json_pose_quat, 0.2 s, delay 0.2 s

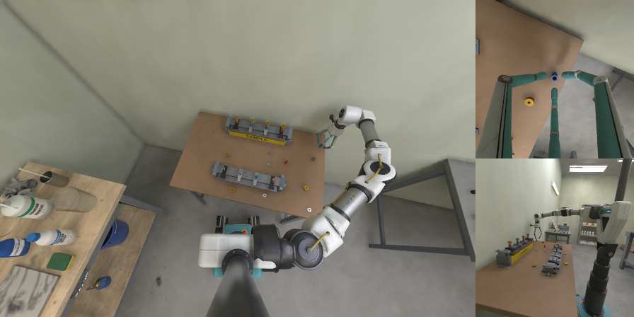R 617 -546 46, 0 0 -100, -37 -93 0, 36, tips 0 -25 199, 21 12 199, -21 12 199. Base. Camera 58 -11 1030, 41 1 -91, 2 -100 -1
{"arm": {"position": [0.617, -0.546, 0.046], "rotation": [0.000, 0.983, -0.186, 0.001], "gripper": 0.036, "thumb": [0.000, -0.025, 0.199], "index": [0.021, 0.012, 0.199], "middle": [-0.021, 0.012, 0.199]}, "base": [0.000, 0.000, 0.000]}

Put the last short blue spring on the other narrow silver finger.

{"arm": {"position": [0.616, -0.545, 0.024], "gripper": 0.026, "thumb": [0.000, -0.020, 0.199], "index": [0.015, 0.009, 0.199], "middle": [-0.017, 0.010, 0.199]}}
